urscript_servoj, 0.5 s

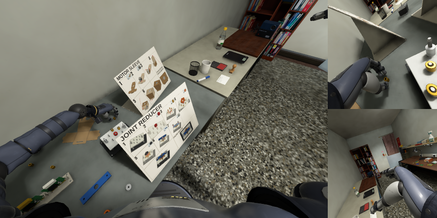R joints 47 86 -6 131 35 -93 119, 470 -467 585, 91 -5 -40, 8 -95 31, 96, tips 15 -12 123, 21 106 124, 4 106 125, -13 107 122, -28 104 102. L joints 37 55 -56 85 75 -35 -17, 574 293 29, 7 -5 -100, -82 57 -9, 22, tips 15 -28 125, 24 -65 126, 6 -65 126, -10 -40 66, -21 -39 60. Torso joints 671. Base. Camera 126 -5 654, 62 -4 -79, -6 -100 0
servoj([0.8201, 1.5093, -0.1059, 2.2923, 0.6132, -1.6270, 2.0818]) # right
rq_move(0) # right
set_thumb([0.015, -0.012, 0.123]) # right
set_index([0.021, 0.106, 0.124]) # right
set_middle([0.004, 0.106, 0.125]) # right
set_ring([-0.013, 0.107, 0.122]) # right
set_little([-0.028, 0.104, 0.102]) # right
servoj([0.6522, 0.9553, -0.9719, 1.4892, 1.3026, -0.6180, -0.2933]) # left
rq_move(197) # left
set_thumb([0.015, -0.028, 0.125]) # left
set_index([0.024, -0.065, 0.126]) # left
set_middle([0.006, -0.065, 0.126]) # left
set_ring([-0.010, -0.040, 0.066]) # left
set_little([-0.021, -0.039, 0.060]) # left
set_torso([0.671])
set_base([0.000, 0.000, 0.0000])

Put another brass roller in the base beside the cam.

servoj([0.6384, 0.9405, -0.9752, 1.4627, 1.3062, -0.5972, -0.3155]) # left
rq_move(255) # left
set_thumb([0.015, -0.039, 0.125]) # left
set_index([0.024, -0.053, 0.126]) # left
set_middle([0.006, -0.054, 0.126]) # left
set_little([-0.021, -0.039, 0.059]) # left
set_base([0.000, 0.000, 0.0002])
